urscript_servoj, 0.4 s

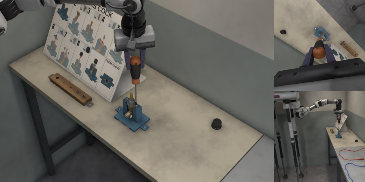R joints -36 109 87 93 -110 -90 -110, 759 -116 262, 1 -2 -100, -80 60 -2, 31. Torso joints 661. Base. Camera 106 -751 1025, 52 50 -69, 69 -72 -1
servoj([-0.6335, 1.9093, 1.5223, 1.6169, -1.9135, -1.5793, -1.9248])
rq_move(183)
set_torso([0.661])
set_base([0.000, 0.000, 0.0000])

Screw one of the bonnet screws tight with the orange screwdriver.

servoj([-0.6235, 1.8364, 1.4662, 1.6095, -1.8499, -1.6449, -1.1935])
rq_move(255)
set_base([0.000, 0.000, 0.0001])
